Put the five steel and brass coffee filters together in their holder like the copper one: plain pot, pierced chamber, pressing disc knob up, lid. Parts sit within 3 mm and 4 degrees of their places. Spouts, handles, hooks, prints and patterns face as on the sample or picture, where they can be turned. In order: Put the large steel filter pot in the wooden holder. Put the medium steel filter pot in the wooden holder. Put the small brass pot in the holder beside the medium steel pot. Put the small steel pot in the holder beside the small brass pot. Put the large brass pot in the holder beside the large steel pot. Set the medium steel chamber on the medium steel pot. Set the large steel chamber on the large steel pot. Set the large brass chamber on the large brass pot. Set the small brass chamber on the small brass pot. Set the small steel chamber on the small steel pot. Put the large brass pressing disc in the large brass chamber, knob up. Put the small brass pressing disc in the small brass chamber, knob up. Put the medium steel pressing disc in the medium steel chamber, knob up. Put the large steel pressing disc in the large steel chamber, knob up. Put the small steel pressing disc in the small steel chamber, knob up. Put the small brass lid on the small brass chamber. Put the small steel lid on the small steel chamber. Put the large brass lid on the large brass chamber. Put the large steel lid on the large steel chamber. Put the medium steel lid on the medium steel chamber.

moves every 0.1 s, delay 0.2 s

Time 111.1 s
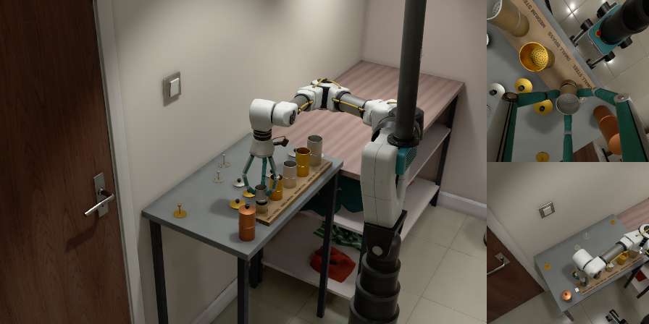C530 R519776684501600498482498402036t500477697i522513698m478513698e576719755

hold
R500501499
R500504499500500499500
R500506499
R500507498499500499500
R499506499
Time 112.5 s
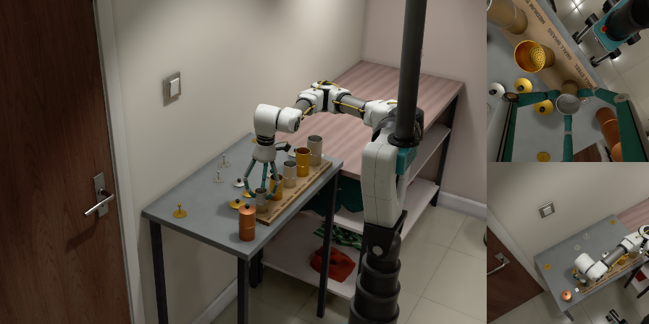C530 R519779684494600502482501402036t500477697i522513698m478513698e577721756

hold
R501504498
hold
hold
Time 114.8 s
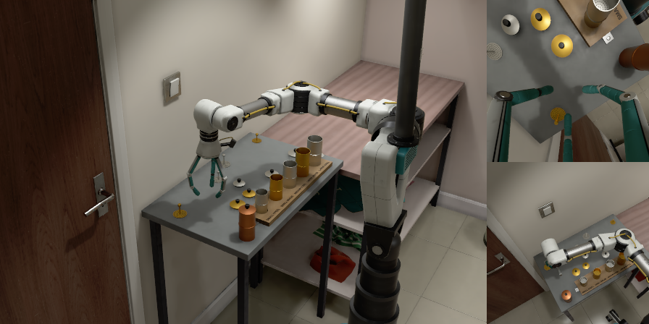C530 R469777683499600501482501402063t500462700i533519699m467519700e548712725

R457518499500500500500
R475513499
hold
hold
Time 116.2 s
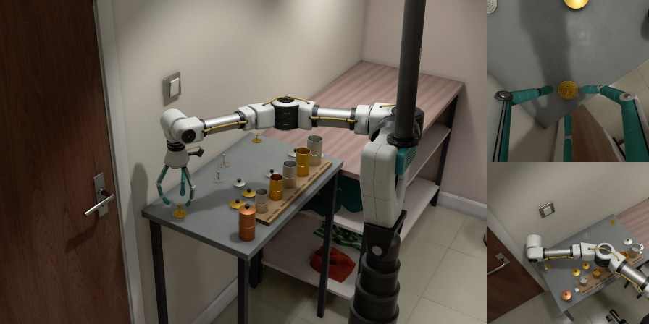C530 R449784682500600500482500402063t500462700i533519699m467519700e539714706

hold
R501508498t500506500i495497500m505497500
R501515498t500511500i490494500m510494500
R501516498t500512500i490494500m511494500
Rt500513500i490494500m511493500
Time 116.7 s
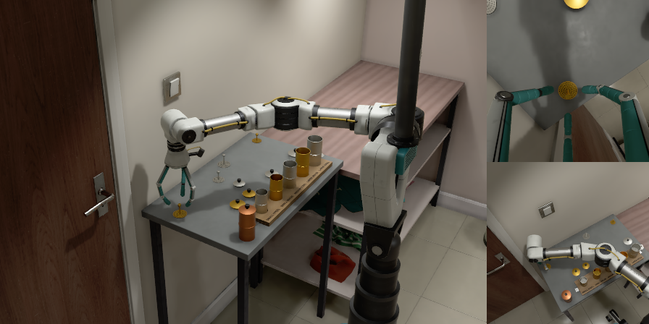C530 R449787682500600500482500402052t500468700i528516700m471517700e539715706

R501502499t500512500i490494500m511493500
Rt500513500i490494500m511493500
Rt500507500i489494500m510494500
Rt500506500i495497500m505497500
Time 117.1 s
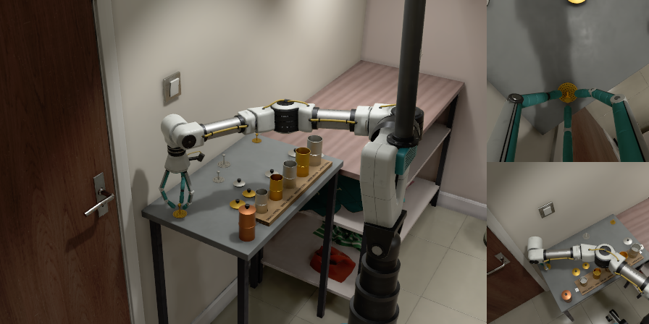C530 R449789682500600500482500402020t500484700i515509700m486508700e539717705

Rt500501500i499500500
Rt500506498i495497497m507496497
Rt500511496i487492495m514492494
Ri487492495
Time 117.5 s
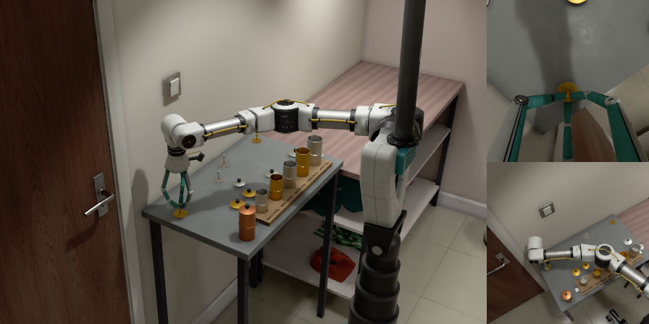C530 R449789682500600500482500402009t500489700i510506699m491505700e539717705

R507497502t500510496m513493494e501497508
R517493508
R531487516t500510496i487493494m513492494
R544482524i486492494m513492494
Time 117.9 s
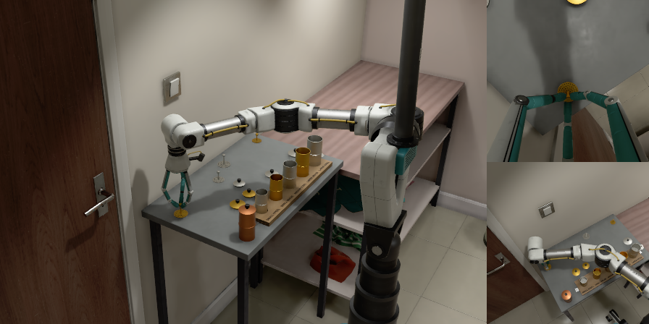C530 R451789683500600500482500402007t500491699i509505699m492505699e540716709

R554478529499500500500m514492494
R560476532t500511496i485491493m515491493e543494568
R562475534t500513495i483490492m517490492e545492563
R563475534499499499500i482490492m518490492e547491557
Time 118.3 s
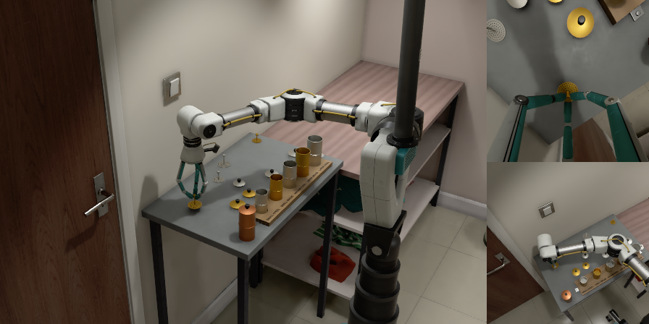C530 R466783692499600500482500402006t500491698i509506699m492504699e551715731

R562475533e550492552
R562476532499500499500e551493547
R562476532499500499500e554492544
R562476533
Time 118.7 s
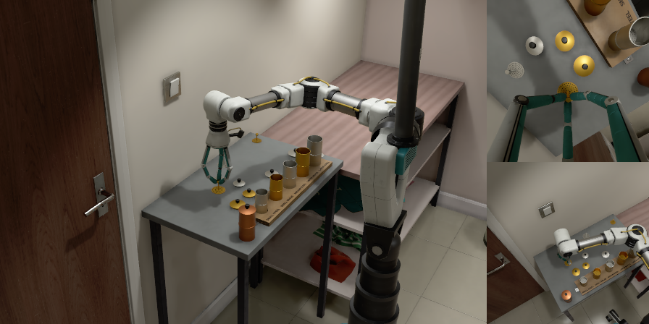C530 R487775704498600499483499402006t500491698i509506699m492504699e568712749

R562476533499500499500
R562476533
R562477533
R562477533
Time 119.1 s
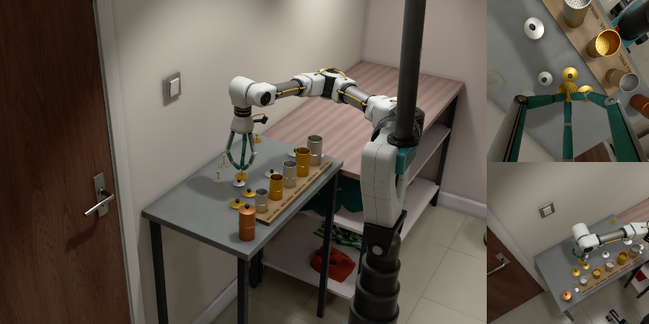C530 R507767715498600498482498402006t500491698i509506699m492504699e587709762

R562477533499500499500
R562478533e567492518
R563478533e569491514
R563479533e571492510
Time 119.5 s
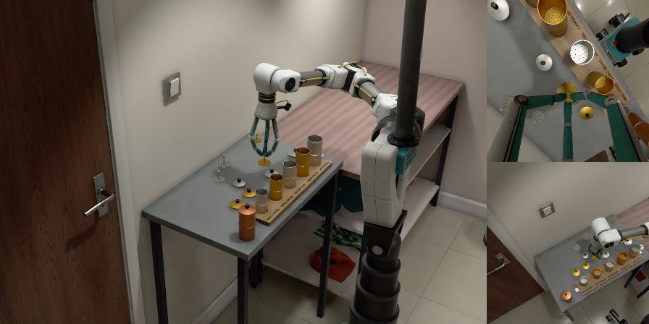C530 R527760727498600497482497402006t500491698i509506699m492504699e608707770

R563482533499500499500e574495506
R562486533
R554496529
R540509520
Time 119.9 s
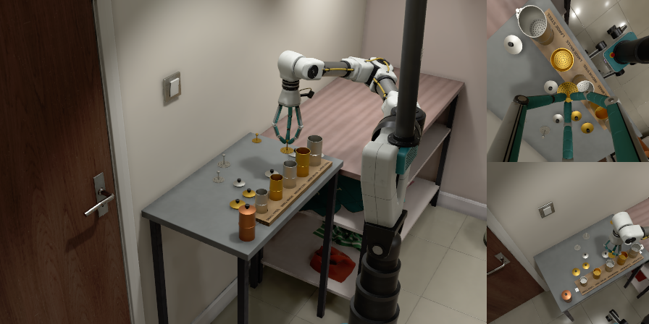C530 R548754738498600496482496402006t500491698i509506699m492504699e632705773

R523515511
R510512504
hold
R501501499
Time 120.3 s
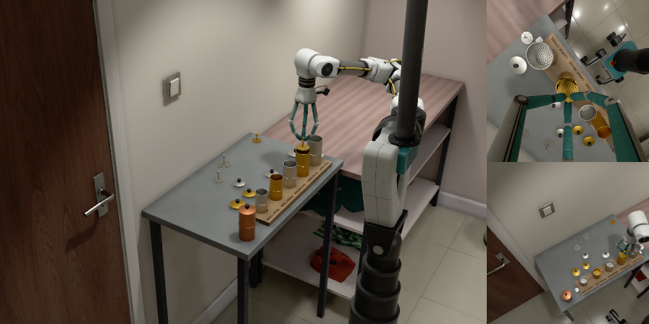C530 R559758744499600496482496402006t500491698i509506699m492504699e644707772

hold
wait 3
R499498498
hold
hold
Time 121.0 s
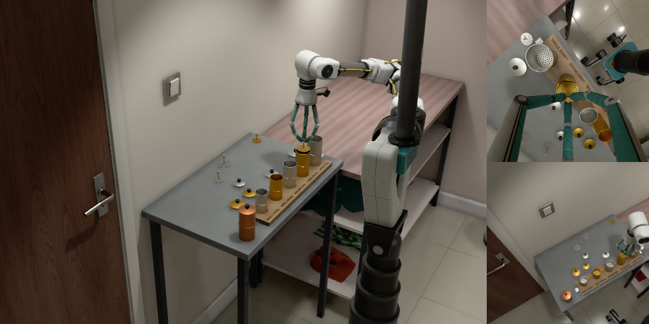C530 R559758744499600496482496402006t500491698i509506699m492504699e645707772

hold
Rt500512496i481490492m519491492
hold
hold
R501500499
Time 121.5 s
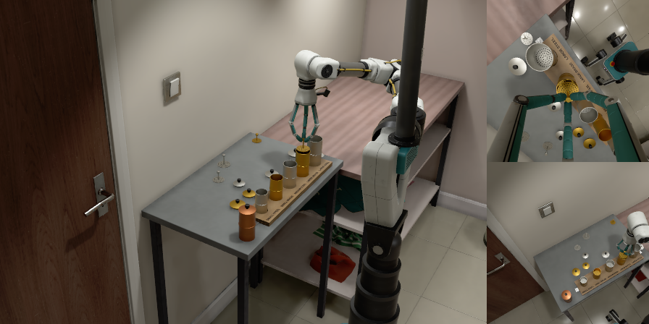C530 R558758744499600496482496402006t500491698i509506699m492505699e644707772

R501503499501500501500
R501505499
R501506498
R501506498500500501500
R500506498
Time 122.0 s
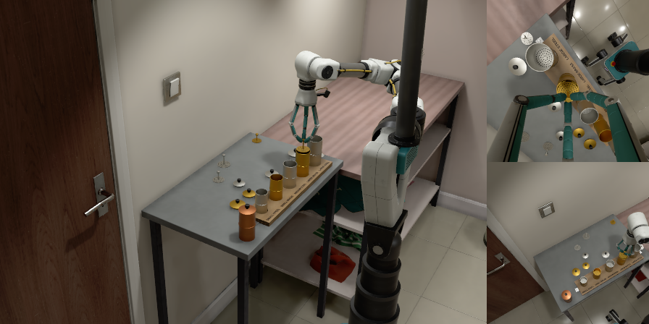C530 R559759745499600497482496402006t500491698i509506699m492505699e645707772

R501506499
R501506499
R500507499
R500506498
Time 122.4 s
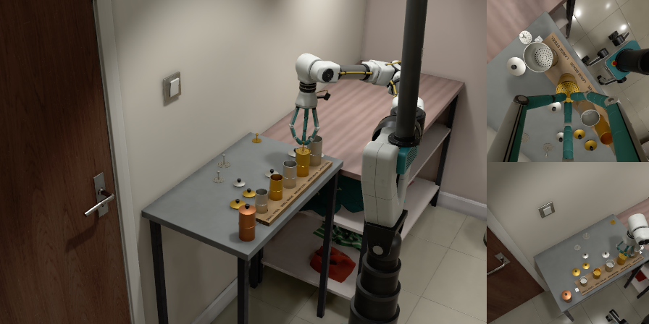C530 R559762745498600496482496402006t500491698i509506699m492505699e646708772

R500506498
R500506498
R501506499
R501506499
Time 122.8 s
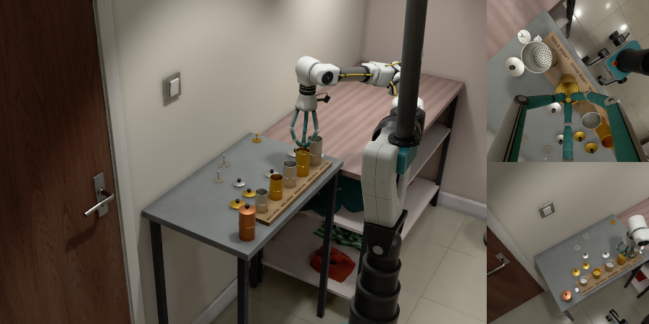C530 R559764745498600496482496402006t500491698i509506699m492505699e646709772

R501506499500500501500
R500506499
R500506499
R500506498499500500500
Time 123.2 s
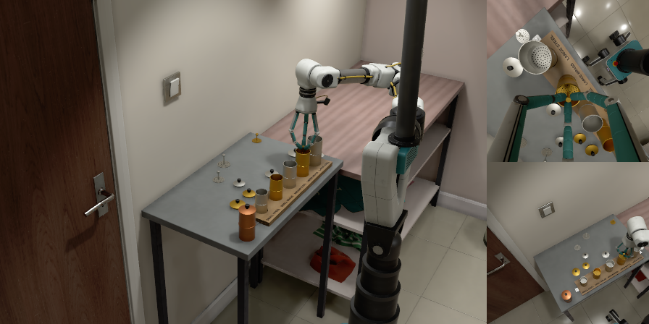C530 R559767745498600496483496402006t500491698i509506699m492505699e647709772

R500507498
R501507499
R501507499
R501506499
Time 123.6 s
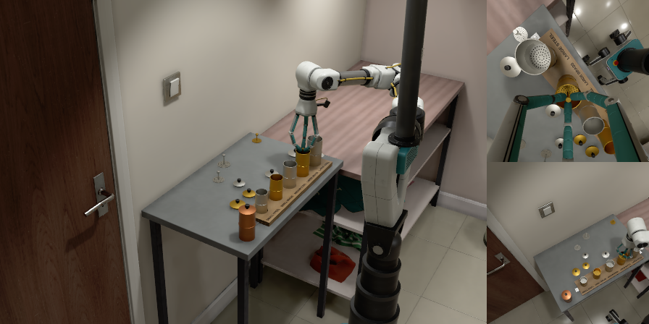C530 R559769744497600495483495402006t500491698i509506699m492505699e648710772

hold
hold
hold
R500499498i480491491
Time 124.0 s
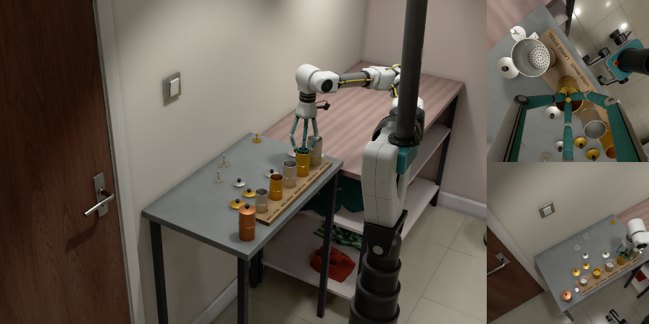C530 R559772745497600495483495402006t500491698i509506699m492505699e648711772

hold
hold
Rt500506498i489494496m510495496
R500498499t500501500i499499500m501499500
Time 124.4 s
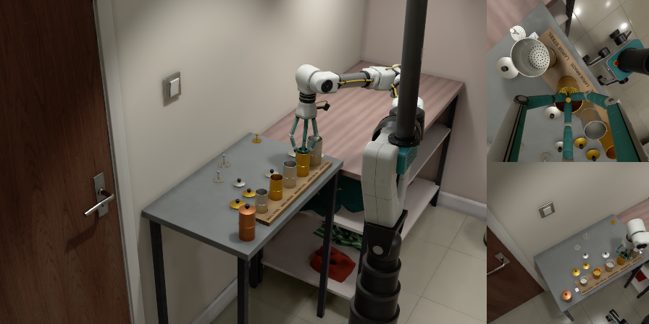C530 R559772745497600495483495402006t500491698i508506699m492505699e648711772

R500496499t500499500i501500500m499500500
R500493499t500498500i501501500m499501500
R500484500i501501499m499501499
R497475504t500498500i502501500m498501500
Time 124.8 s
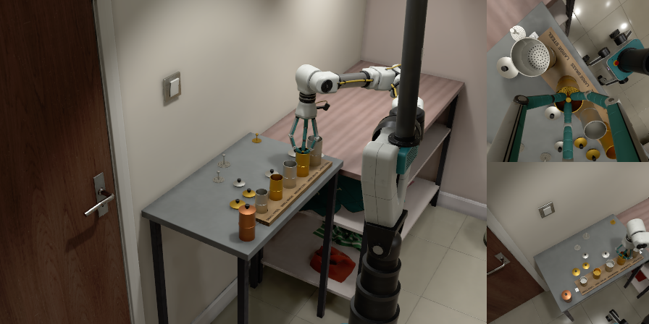C530 R559771745497600495483495402010t500490699i510507699m490505700e648711772

R489473518t500492500i507503500m492504500
R480479534501500500500t500486500i512506500m488507500
R472492548t500486500i512506500m488507500e483499503
R468503555502500500500e480502503
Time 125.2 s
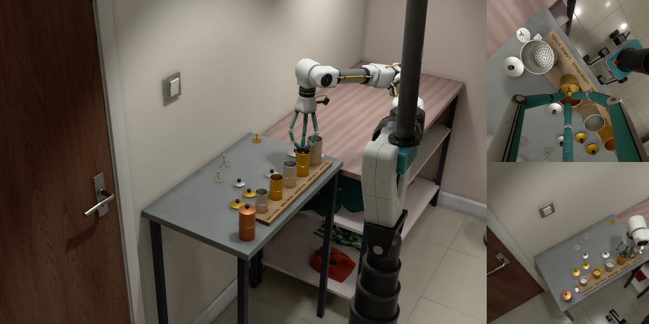C530 R557764748497600495483495402021t500483699i515509699m486508699e645709772

R467511558e477503502
R466515558503500501500
R467517558503500501500
R467520557
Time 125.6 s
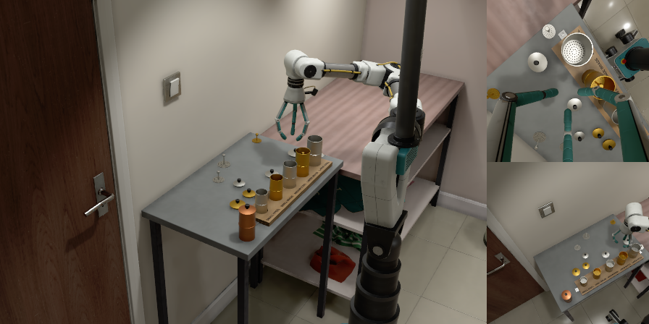C530 R546765766498600496483496402043t500472699i524514699m476514699e637710773

R467521557503500500500
R467521557
R467521557503500501500e461507497
R468522557503500501500e456504496
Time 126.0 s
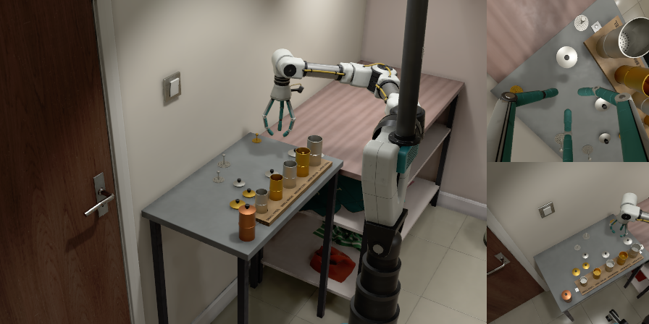C530 R535772786498600498483497402043t500472699i524514699m476514699e625713773

R468522556504500501500e453505493
R469521553
R474520544
R481519533
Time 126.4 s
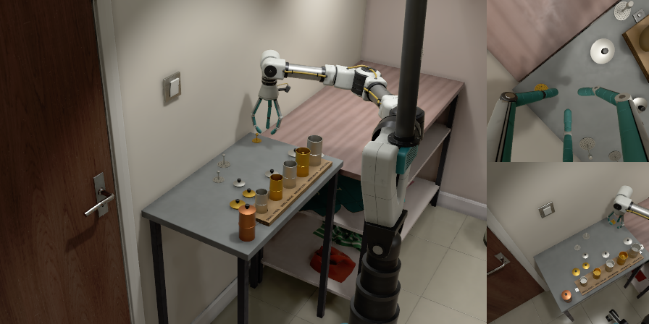C530 R524780805497600499483499402043t500472699i524514699m476514699e610714771

R489513519
hold
R499501501502500500500
hold
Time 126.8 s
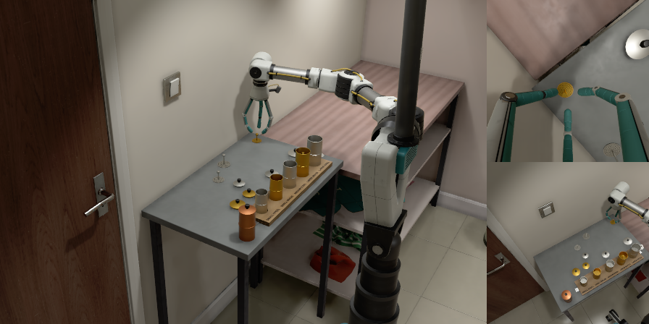C530 R518786816497600501483500401043t500472699i524514699m476514699e600716768

R501499498
hold
R501503498t500504500i496498500m505497500
R500512498t500510500i491495500m509495500
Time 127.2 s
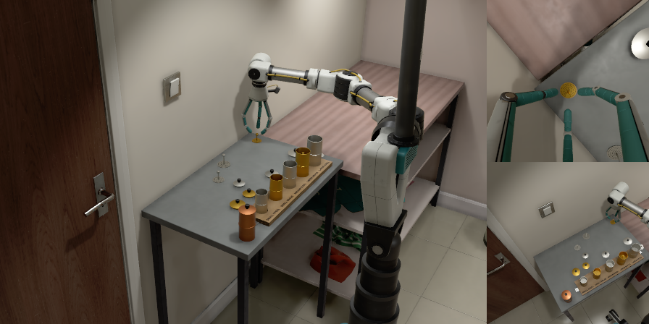C530 R517786816497600502483501401043t500472699i524514699m476514699e600716768

R500516499t500510500i491494500m510494500
R500512499t500510500i491494500m510494500
Rt500510500i491495500m504498500
Rt500503499i495498498m505497498
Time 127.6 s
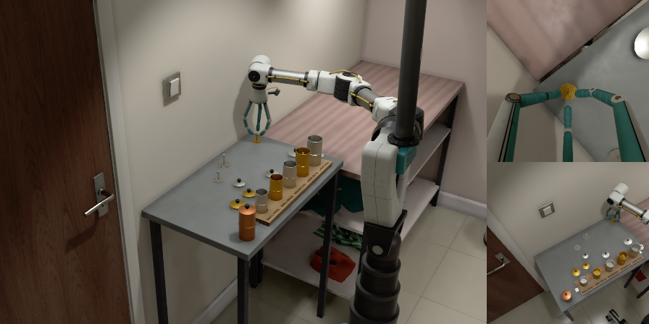C530 R517790817497600502483501402023t500482699i516509699m485509699e599718767

Rt500499500i499500500m502499500
Rt500502501i498499501m503498501
Rt500505499i494497499m505497498
Rt500511497i487492495m512493495
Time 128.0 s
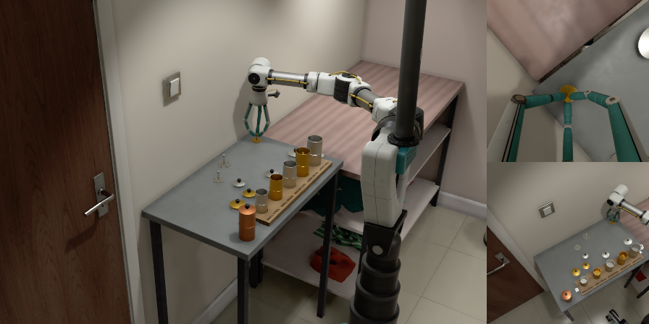C530 R517791817497600502483501402012t500486699i510506698m490506699e600718767

Rt500514494i482489491m517490491
Rm516491493
Ri484490493
hold
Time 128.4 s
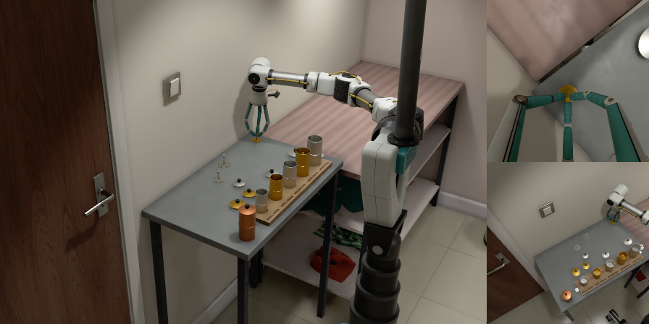C530 R517791817497600502483501402006t500490698i508505698m492504698e600718767

R501498498i484489493
Rt500512496
hold
R501498498
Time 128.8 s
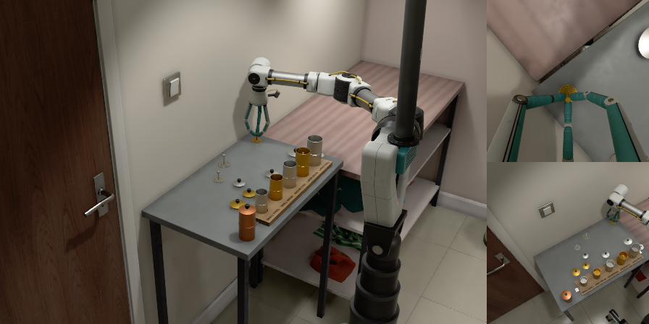C530 R517791817497600502483501402006t500490698i508506699m492505698e600718767

hold
hold
R502492487
R504486475
R506480458
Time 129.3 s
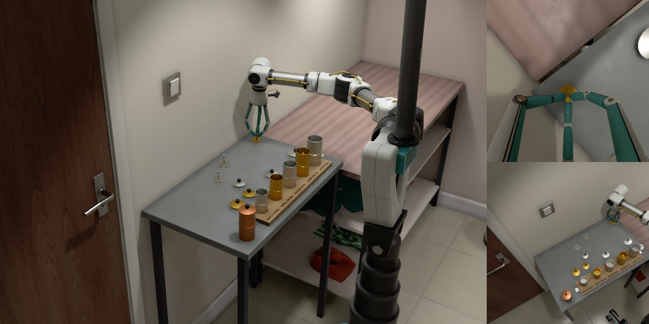C530 R517791816497600502483501402006t500490698i508505699m492505698e600718768

R508477445499500500500e530494508
R509477435e531493507
R510477431498500500500
R510477429
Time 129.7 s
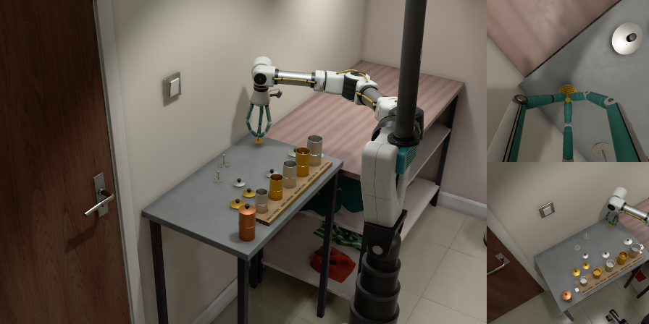C530 R520784801497600502483502402006t500490698i508505699m492505698e610716771

R510478429
R510479428498500500500
R510479428
R510479429498500499500e504493501
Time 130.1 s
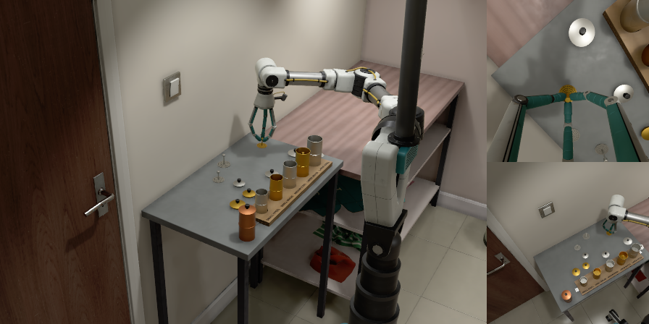C530 R523777778496600501483501402006t500490698i508505699m492505698e617715772

R510479429498500499500
R509479429
R509479428498500500500
R510480428
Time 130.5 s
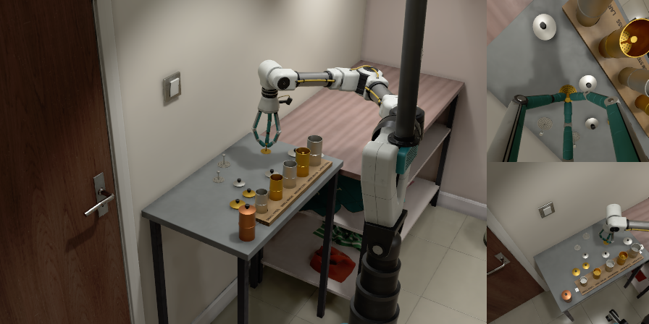C530 R526771754497600500483500402006t500490698i508505699m492505698e617712772

R510480429
R510481428498500499500e481491497
R509481428e477490496
R509484428i483488492m514491494e473489494
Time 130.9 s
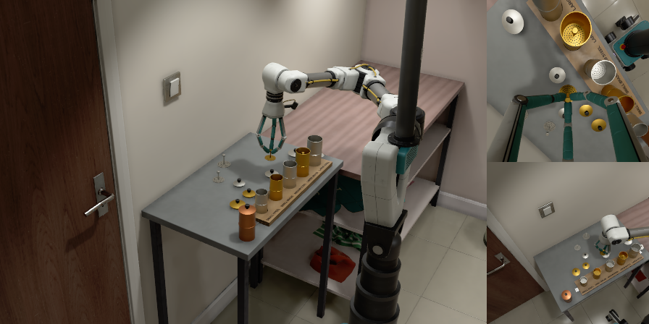C530 R529765731496600499482498402006t500490698i508505699m492505698e612710771

R509488432
R508499444
R506508459498500500500
R504510477
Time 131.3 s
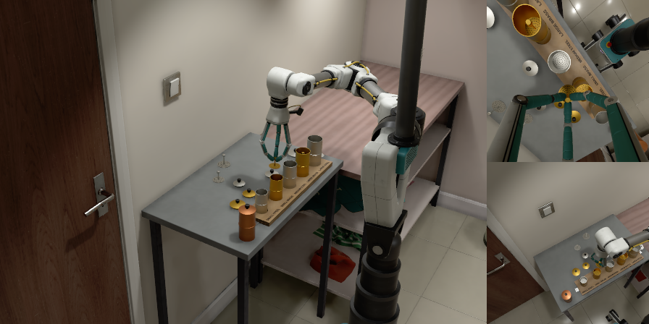C530 R532761709497600498482498402006t500490698i508505698m492505698e602707769

R502506489
hold
hold
hold
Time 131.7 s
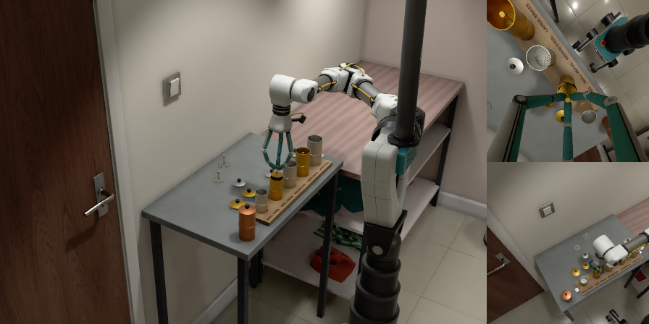C530 R533764703497600497482496402006t500490698i508505698m492505698e600708768

hold
hold
R500500499
hold
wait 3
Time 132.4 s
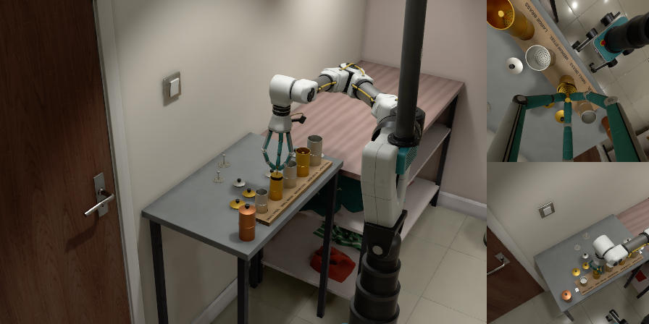C530 R533764703497600496482496402006t500490698i508505698m492505698e600709768

R500501499501500500500
R501504499502500500500
R501506499
R501506499
R500506499
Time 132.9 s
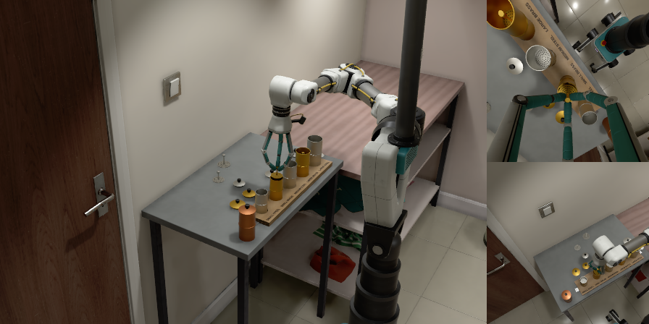C530 R533765704497600498482497402006t500490698i508505698m492505698e599709768

R500506499
R500507499
R500507499
R500507499499500500500
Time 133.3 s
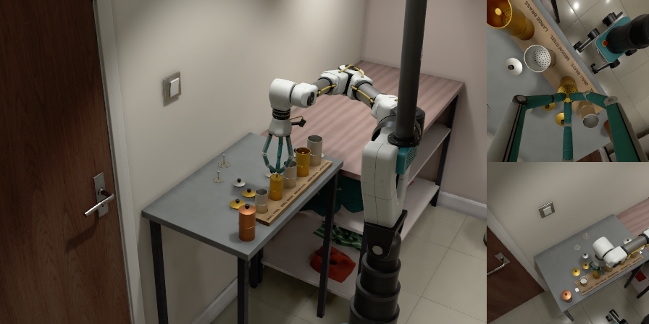C530 R533768704497600498482498402006t500490698i508505698m492505698e600711768

R500506498
R500506498
R501506498
R501506499
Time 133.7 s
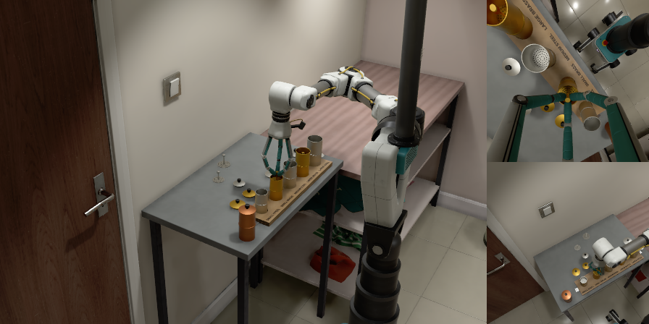C530 R533770704497600497482497402006t500490698i508505698m492505698e600712768

R500507499500500500500
R500507499499500500500
R500507499
R501505499
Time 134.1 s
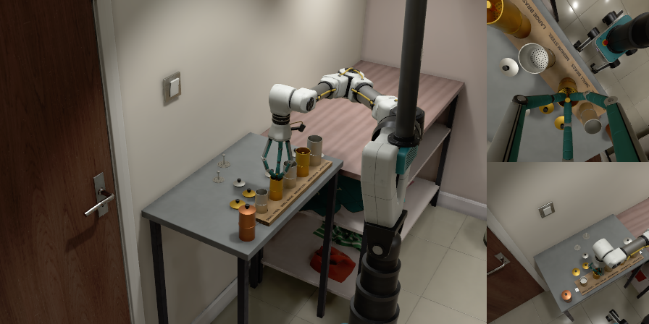C530 R533773704497600497483496402006t500490698i508505698m492505698e600714768

hold
hold
hold
Rt500509497i488492494m510494496
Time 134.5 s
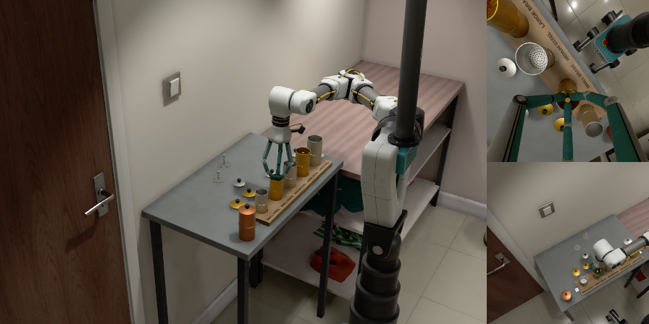C530 R533774704497600496482496402006t500490698i508505698m492505698e601715768

R500498499t500503499i496498499m503498499
R500496499t500499500i501500500m499500500
R499493499t500498500i501500500m499501500
R497485500t500498500i502501500m499501500
R492477504t500498500i502501500m498501500
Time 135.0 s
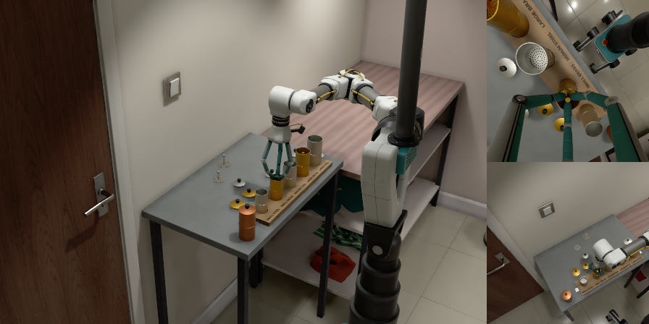C530 R533773704497600496482496402010t500488699i509506699m490505699e601714768

R477480514501500499500t500494500i506503500m494503500
R461489524t500488500i511506500m489506500e485493495
R449502532501500499500t500487501i512507501m488507501
R443511536502500499500m491505501
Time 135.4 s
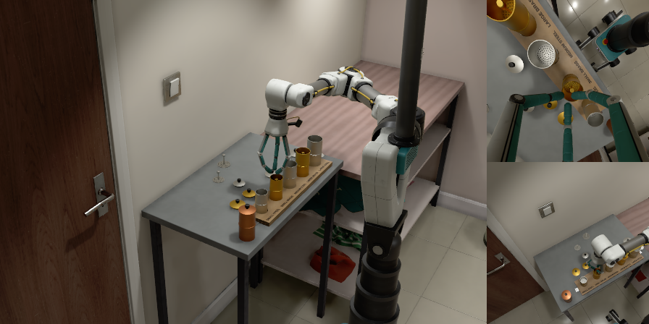C530 R527768708498600496482496402024t500481699i515509699m485509699e598711767

R443516537
R443519537i502501500m498501500
R443520537502500500500t500499500
R443521537e469506483
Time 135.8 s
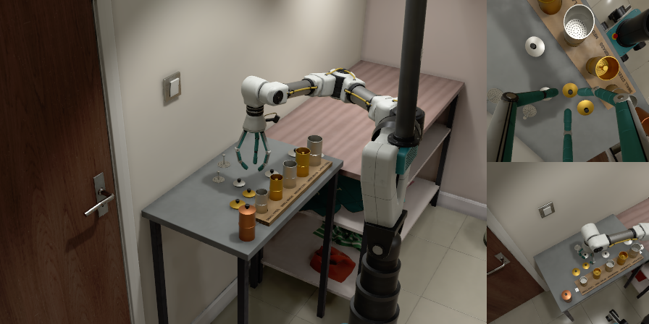C530 R508772720500600497482497402042t500473699i524514700m476514700e589713763

R444522536503500500500
R447522534
R456521528
R466520521502500501500
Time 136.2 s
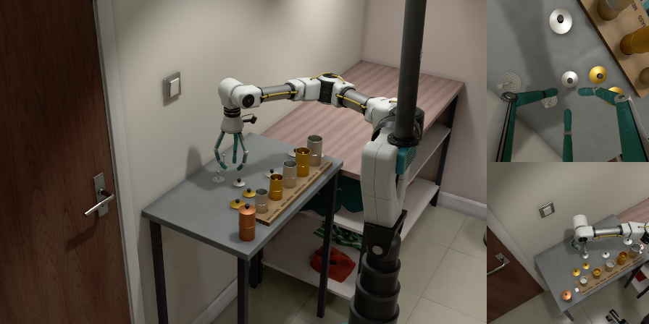C530 R489780732501600499482499402044t500472699i525515700m476514700e578715757

R480514512
hold
R497501501
hold
